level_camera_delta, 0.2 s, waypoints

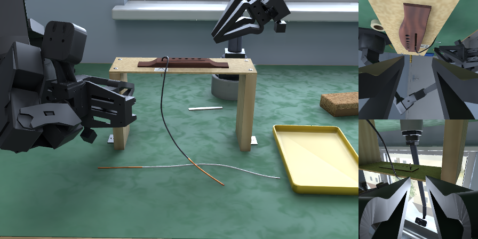R -83 227 620, 49 4 87, -87 3 49, 17. L 65 158 686, -81 58 -3, 4 1 -100, 31. Camera 1141, 0 42 91, 100 -1 0

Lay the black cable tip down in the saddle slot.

R506501504503500500499 L500500500500500500499
